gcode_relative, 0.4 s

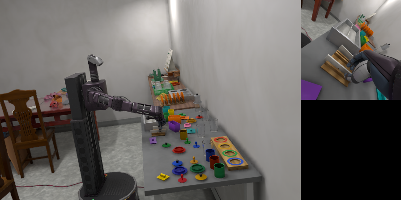R 552 -224 47, 0 7 -100, 3 100 7, 17, tips 13 25 104, 20 54 105, 5 54 105, -8 34 56, -18 33 50. Base. Camera 767 -2028 752, -14 96 -25, 99 11 -11

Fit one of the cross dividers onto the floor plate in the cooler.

G91 G1 X0.2 Y-0.1 Z-5.4 A0.0 B0.0 C0.0 S1.6
M100 (thumb) 0.1 3.5 0.0
M100 (index) 0.0 -4.7 0.1
M100 (middle) 0.0 -4.7 0.1
